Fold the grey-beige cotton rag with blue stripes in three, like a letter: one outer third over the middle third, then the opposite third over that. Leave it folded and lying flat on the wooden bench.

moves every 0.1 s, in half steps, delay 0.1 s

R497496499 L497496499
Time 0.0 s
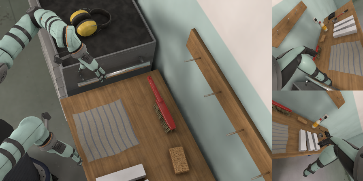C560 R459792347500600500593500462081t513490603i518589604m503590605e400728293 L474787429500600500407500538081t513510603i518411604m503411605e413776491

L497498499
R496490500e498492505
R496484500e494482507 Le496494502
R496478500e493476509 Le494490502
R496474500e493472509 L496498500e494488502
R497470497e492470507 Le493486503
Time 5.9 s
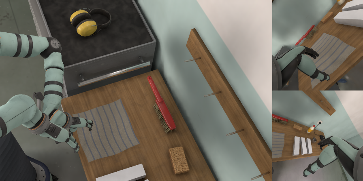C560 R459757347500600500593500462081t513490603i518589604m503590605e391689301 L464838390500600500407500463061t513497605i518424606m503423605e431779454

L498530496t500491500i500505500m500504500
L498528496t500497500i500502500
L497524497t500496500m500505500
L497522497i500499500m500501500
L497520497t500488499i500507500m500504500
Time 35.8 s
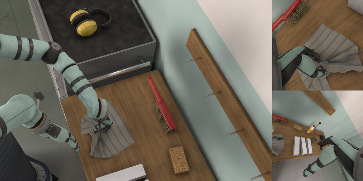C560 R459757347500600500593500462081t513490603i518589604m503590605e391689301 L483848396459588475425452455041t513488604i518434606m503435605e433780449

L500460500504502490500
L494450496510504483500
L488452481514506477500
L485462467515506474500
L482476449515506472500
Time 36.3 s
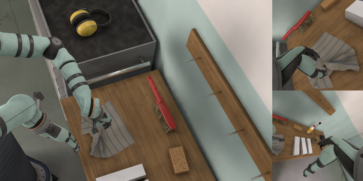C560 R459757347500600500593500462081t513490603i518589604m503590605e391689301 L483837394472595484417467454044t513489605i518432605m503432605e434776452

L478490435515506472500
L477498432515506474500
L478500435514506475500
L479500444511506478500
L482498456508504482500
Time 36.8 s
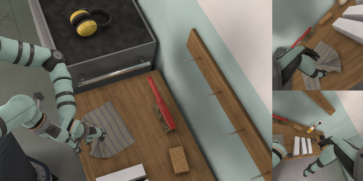C560 R459757347500600500593500462081t513490603i518589604m503590605e391689301 L479836379493600497410493456044t513489605i518432605m503432605e435781440

L490498476504502490500
L495498493
L497496499
hold
L497500499i500501500
L497522497500506500500
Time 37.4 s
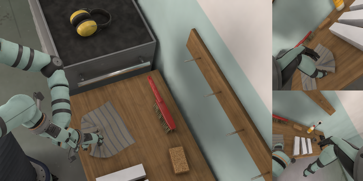C560 R459757347500600500593500462081t513490603i518589604m503590605e391689301 L477836373501600500409502458044t513489605i518432605m503432605e435783435

L494544496501512502500e499502498
L494548496501512502500e498504496
L494542496498508501500e496506495
L495534498
L497524499500502500500
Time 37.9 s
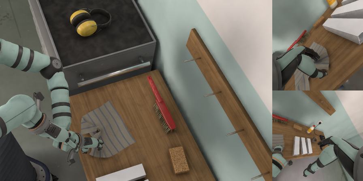C560 R459757347500600500593500462081t513490603i518589604m503590605e391689301 L476847372500600501406500465044t513489605i518433605m503432605e434785434

L497520499
L497516499
L497508499
hold
hold
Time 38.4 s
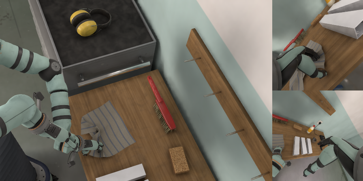C560 R459757347500600500593500462081t513490603i518589604m503590605e391689301 L477853372501600501406501466044t513489605i518433605m503433605e433786432

hold
Lt500499500
L498502501t500495500i500505500m500505500
L501502502
L503502501t500495500i500505500m500505500
L503502501t500495500i500505500m500505500
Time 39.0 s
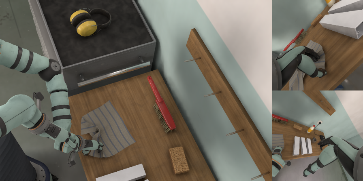C560 R459757347500600500593500462081t513490603i518589604m503590605e391689301 L477853372501600501406501466038t513487605i518436605m503436605e433786432

L503502503i500505500m500505500
L503502503t500495500i500505500m500505500
L503502503t500495500i500505500m500505500
L503502503t500495500i500505500m500505500
L503502503t500494500i500505500m500505500
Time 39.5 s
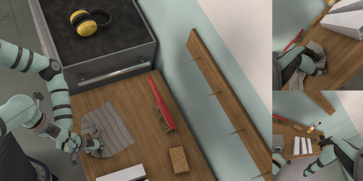C560 R459757347500600500593500462081t513490603i518589604m503590605e391689301 L479853373501600500406501466028t512483605i518442605m503443605e433785432

L503502503t500493500i500505500m500505500
L503502503i500505500m500505500
L505502502t500493499i500505500m500505500
L506502504t500491499i500505500m500505500
L506502504i500505500m500505500
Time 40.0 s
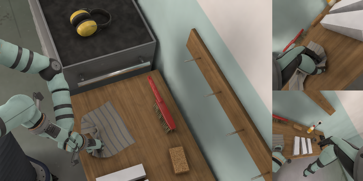C560 R458757347500600500593500462081t513490603i518589604m503590605e391689301 L480852373500600500406500466015t512478605i518449605m503451605e434785432

L503502503t500494500i500504500m500505500
L501502502t500495500i500504500m500505500
L501502502t500494500i500504500m500505500
Lt500493499i500504500m500505500
Lt501491499i500505500m500504500
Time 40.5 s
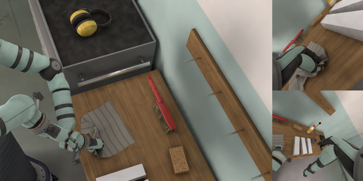C560 R458757347500600500593500462081t513490603i518589604m503590605e391689301 L481852374500600500406500466003t512472605i518455605m503458605e434785432

Lt501490499i500505499
Lt501492499i500503499m500501499
Lt502484495i499507497m501505497
Lt503476491i498512495m501508496
Lt503472488i498514493m501510495
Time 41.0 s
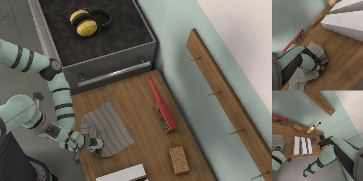C560 R458757347500600500593500462081t513490603i518589604m503590605e391689301 L481852374500600500406500466000t512471606i518459605m503459606e434784432

hold
hold
hold
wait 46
L499500503
L498486496498500501500
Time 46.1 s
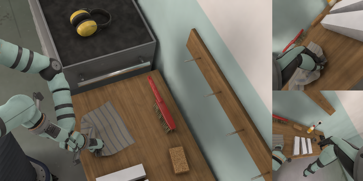C560 R458757347500600500593500462081t513490603i518589604m503590605e391689301 L481852374500600500406500466000t512470606i518459605m503461606e434785432

L498470490497502503500
L498454486497506508500
L506446487496508512500e520470503
L519452494495510519500
L533466502495512524500
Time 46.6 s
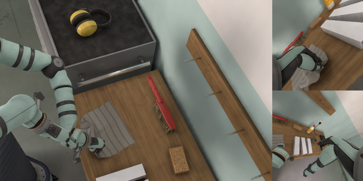C560 R459757347500600500593500462081t513490603i518589604m503590605e391689301 L482844371494600498405494469000t512469606i518459605m503461606e437781434

L543488511495514524500
L545508516494514522500
L535522516496512517500
L522530513497510510500
L512528508499506503500
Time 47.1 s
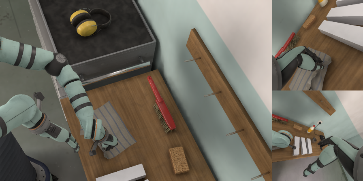C560 R459757347500600500593500462081t513490603i518589604m503590605e391688301 L492844374473596495406472482000t512469606i518459605m503461606e440775432

L504524505498504501500
L501512502
hold
hold
hold
L503498497501502497500
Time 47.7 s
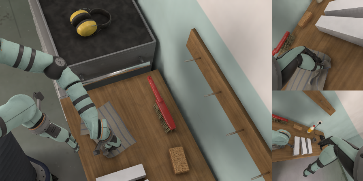C560 R459757347500600500593500462081t513490603i518589604m503590605e391688301 L494849375471595495406470485000t512469606i518459605m503461606e439777430

L510498492502504495500
L510498487501504493500
L509498490501502493500
L504498494
hold
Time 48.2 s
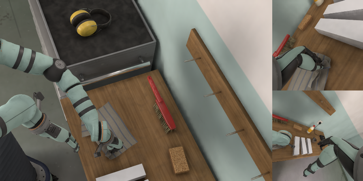C560 R459757347500600500593500462081t513490603i518589604m503590605e391688301 L497850374475597497404474487000t512469606i518459605m503461606e440777427

L497496499
hold
L497496499500500496500i498513494m501508496
L494496500501500487500t502484494i499504498m500499499
L488494503503500475500t501504498i500487501m500488500
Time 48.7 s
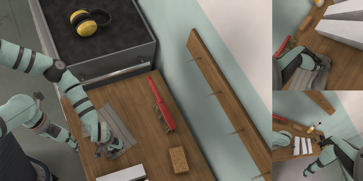C560 R459757347500600500593500462081t513490603i518589604m503590605e391688301 L498850373478597497403477487000t512469606i518459605m504461606e440777426

L484492504504500468500t501519499i500477501m499477500
L482492503505500465500t501523499i500476499m500474500
L483494500506500467500t500517500i500483499m500484499
L482496499504500468500m500492499
L485498500504500468500t500502500i500498500
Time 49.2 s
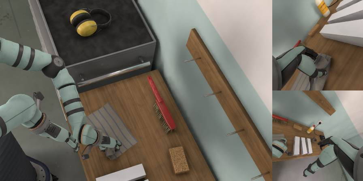C560 R459757347500600500593500462081t513490603i518589604m503590605e391688301 L495849374507600501401507487042t513488604i518433605m503434605e436781433

L491498499503500471500e490514502
L506496498503500475500
L521494498503500481500
L533494497
L544494497
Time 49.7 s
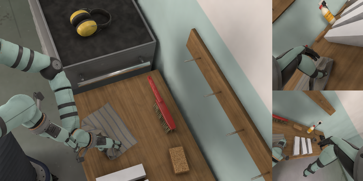C560 R459757347500600500593500462081t513490603i518589604m503590605e391689301 L498849374529596504405529487045t512489604i518433605m503432605e434784433

L546492496
L544490497
L538486498
L525480498
L504464500e512482508
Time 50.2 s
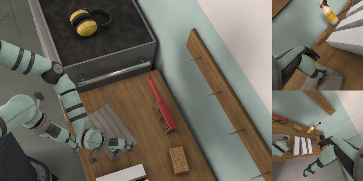C560 R459757347500600500593500462081t513490603i518589604m503590605e391689301 L510847374529596504405529487045t512489604i518433605m503432605e437781427

L481454506500496500500
L454460510498486505500
L433472516496478512500
L424480520495474515500e483520526
L421488519496470517500e480524519
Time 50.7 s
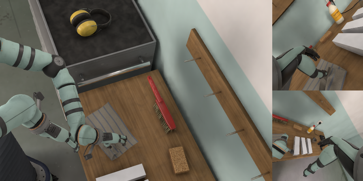C560 R459757347500600500593500462081t513490603i518589604m503590605e391689301 L500838377523597504406523476044t512489604i518433605m503432605e437780433

L420490521496470517500e474530515
L420492526496470517500e467536515
L421494534495470515500e463538519
L424496542496472512500e458538524
L431496543497474510500e456536524
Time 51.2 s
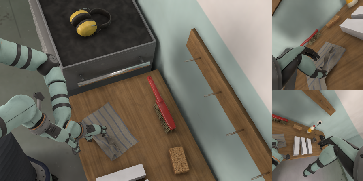C560 R459757347500600500593500462081t513490603i518589604m503590605e391689301 L479837384508600503414508450044t512489604i518433605m503432605e429789440

L440498539499478507500e454534521
L451500533498482505500e451538511
L460498525498486505500e449538501
L476498514501490502500
hold
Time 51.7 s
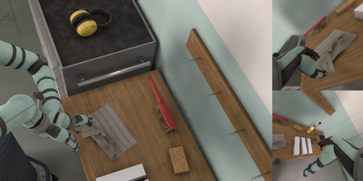C560 R459757347500600500593500462081t513490603i518589604m503590605e391689301 L466836394501600501423501436044t512489604i518433605m503432605e416798446

hold
hold
L498510496498488501500t500499500m500501500e487516477
L500524494498474501500e472530453
L500530494501470502500e471532445
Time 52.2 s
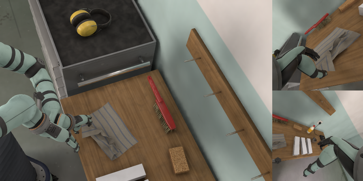C560 R459757347500600500593500462081t513490603i518589604m503590605e391689301 L466839394501600500428501431044t513489604i518433605m503433605e413801444

L500530494500470500500e474526446
L500532494500476500500e478518457
L500532496500484500500e485510469
L497530497499492498500e491506482
L494524496e494504491
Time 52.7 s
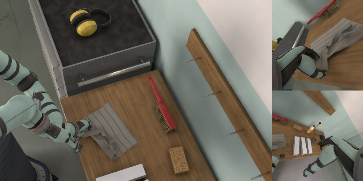C560 R459757347500600500593500462081t513490603i518589604m503590605e391689301 L466847392500600501444500417043t513488604i518433605m503433605e406807431

L493516494e495502493
L493510492500500500500e495502489
L492508490e494504490
L494506491e494504490
hold
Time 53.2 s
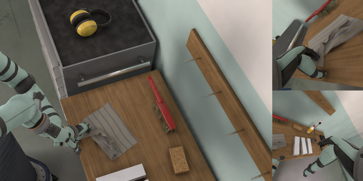C560 R459757347500600500593500462081t513490603i518589604m503590605e391689301 L465852391500600501445501416044t513488604i518432605m503433605e404808428

hold
L497502497i500502500
hold
Li500503500
Lt500497500i500504500m500503500
L498502501t500495500i500505500m500505500
L499502503i500505500e496502500
L500502504t500496500i500505500m500505500e492504497
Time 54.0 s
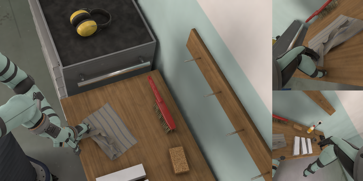C560 R459757347500600500593500462081t513490603i518589604m503590605e391689301 L465853390501600501445501416040t513486604i518433605m503434605e404809427

L502502504t500496500i500505500m500505500e495502498
L502502504t500496500m500505500
L500502504t500496500i500504500m500505500
L500502504t500496500i500504500m500505500
L502502504t500496500i500504500m500505500
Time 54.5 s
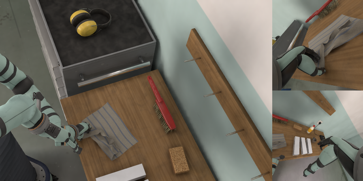C560 R458757347500600500593500462081t513490603i518589604m503590605e391689301 L466853392501600501445501416028t513481604i518439605m503441605e402809427

L500502504t500496500m500505500
L500502504t500496500i500503501m500505500
L502502506t500496500i500503501m500505500
L502502506t500496500i500503501m500505500
L500502504t500496500i500504500m500505500
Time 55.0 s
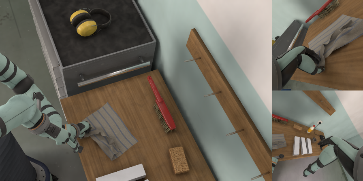C560 R458757347500600500593500462081t513490603i518589604m503590605e391689301 L467852393501600501445501416016t513475605i517446605m503447605e403809428

L500502504t500496500i500504500m500505500
L502502506t500495500i500504500m500505500
L500502504t500495500i500503500m500505500
Lt500495500i500503501m500505500
Lt500495500i500503501m500505500
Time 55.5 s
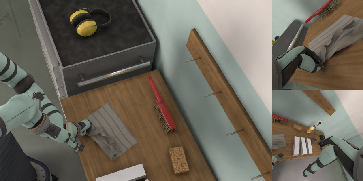C560 R459757347500600500593500462081t513490603i518589604m503590605e391689301 L468852395500600501445501416003t513469605i517453605m503455605e403809429

L497502499t500495500i500504501m500505500
Lt500493500i500505500m500506500
Li500502499m500502499
Lt501484495i500508497m501504498
Lt502475491i499514494m501508496
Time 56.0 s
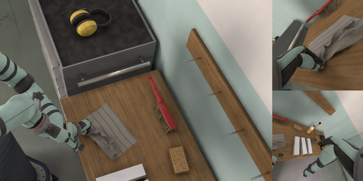C560 R458757347500600500593500462081t513490603i518589604m503590605e391689301 L468852395500600500445501416000t513469606i517456606m503459606e403809429

L498502501t502471488i498518492m501510495
L498486505496500502500
L498466512493500505500i497517493
L500454526490500506500
L501452540487500510500
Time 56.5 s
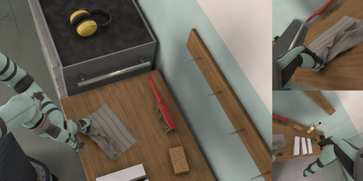C560 R459757347500600500593500462081t513490603i518589604m503590605e391689301 L468849396499600498445497416000t514467606i519456606m504462605e402809430

L507464553485500510500e501496534
L510484561483498511500e505492545
L511506554483496511500
L511524543487498510500
L507532527
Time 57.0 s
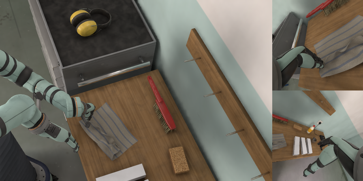C560 R459757347500600500593500462081t513490603i518589604m503590605e391689301 L470843409489598482447479418000t514467606i519457606m504462605e401808439

L502530514498498501500
L498516505
hold
hold
hold
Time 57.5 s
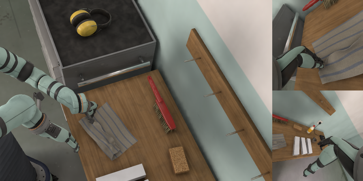C560 R459757347500600500593500462081t513490603i518589604m503590605e391689301 L471850413487597479449475418000t514467606i519457606m504462605e402807444

L500494496510500494500t501472489
L499490492521500487500t500482493i498508496m500500498
L495488487526500483500t499501498i499494500m499486501
L494488485526500483500t499513499i499484499m499477502e501502487
L492490481527500482500t499517499i499483500m500481501e504502483
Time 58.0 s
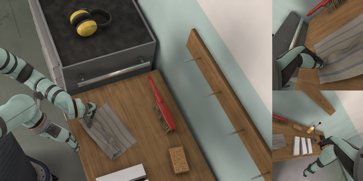C560 R459757347500600500593500462081t513490603i518589604m503590605e391689301 L471849412494599491447490416000t513466606i519455606m504458605e401808441

L491496482527500482500t500515499i499487499
L491500482524500486500t500507499i500495500
L493504483523500487500
L498506496519500488500
L503504512513500490500
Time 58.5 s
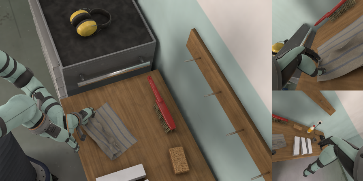C560 R459757347500600500593500462081t513490603i518589604m503590605e391689301 L470849409509598515448518417030t513482604i518439605m504439606e401809436

L508500525507500495500
L510498535
L511496537
L512492536e511488532
L512492534e513486532
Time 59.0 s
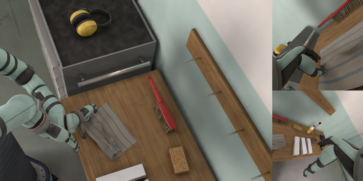C560 R459757347500600500593500462081t513490603i518589604m503590605e391689301 L473850416513597522449525418031t513482604i518439605m504439606e402808440

L511490532
L506486526
L503478518
L500464504
L498454486500504500500
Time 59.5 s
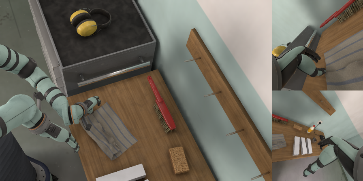C560 R459757347500600500593500462081t513490603i518589604m503590605e391689301 L476847424513597521449525418031t513482604i518439605m504439606e404805447

L504460462497512503500
L509470442494522507500e526492485
L515480436493526509500e534486488
L519488434493528509500
L517492435493530509500
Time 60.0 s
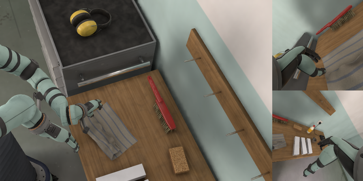C560 R459757347500600500593500462081t513490603i518589604m503590605e391689301 L478839414512598517439521424031t513482604i518439605m504439606e408804443

L516492433490530508500
L516492433489528509500
L516492433491528510500e540478486
L516492438491528510500e538476487
L515492442490526508500e533478485
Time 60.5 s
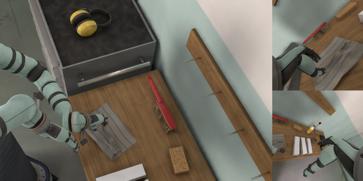C560 R459757347500600500593500462081t513490603i518589604m503590605e391689301 L483837394505600507417508444031t513482604i518439605m504439606e417800439

L514494449492522507500
L509494459493518505500
L504494477494510502500
L500494494498504501500
hold
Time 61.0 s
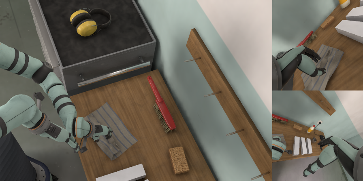C560 R459757347500600500593500462081t513490603i518589604m503590605e391689301 L487837382500600500408500460031t513482604i518439605m504439606e423796435

hold
L507512484497492503500t500503501i500497500m500497500
L515526468495486509500t500508501i500492500m500492500
L516530465496488510500t500507500
L511528470497490508500
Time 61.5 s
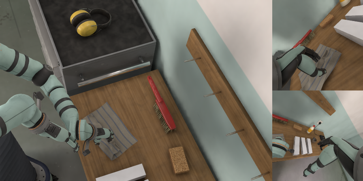C560 R459757347500600500593500462081t513490603i518589604m503590605e391689301 L489840379496600498410496456037t513485605i518436606m504436606e425795430

L504528479
L497528488
L490524491
L488518492
L485514491
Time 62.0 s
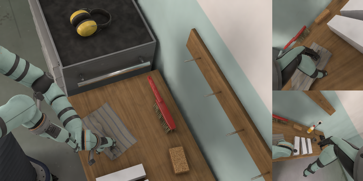C560 R459757347500600500593500462081t513490603i518589604m503590605e391689301 L490848374493600497413492452046t513490604i518431605m504431606e425794422

L484506487500498500500
L485488489
L487470494e500500506
L495458509e504496516
L506454526499498498500
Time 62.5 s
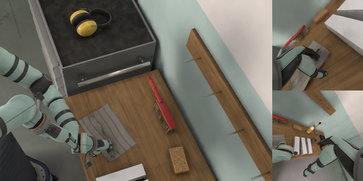C560 R459757347500600500593500462081t513490603i518589604m503590605e391689301 L487848371493600496413492451046t513490604i518431605m504431606e424796422

L519462553501494497500
L531472576505490496500
L535478585505488496500
L535478585502488495500e511484547
L531480576502490495500e510482546
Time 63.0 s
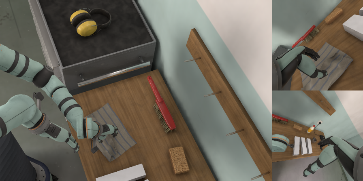C560 R459757347500600500593500462081t513490603i518589604m503590605e391689301 L493839387496600498416495446046t513490604i518431605m504431606e425794431

L525482567505492496500
L521484556503492497500
L518484544503494497500
L508490525
hold
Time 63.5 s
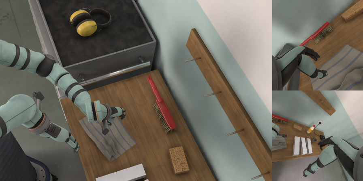C560 R459757347500600500593500462081t513490603i518589604m503590605e391689301 L500836403499600499420499440046t513490604i518431605m504431606e426791441

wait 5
L497496497
hold
hold
hold
L505520502500502500500
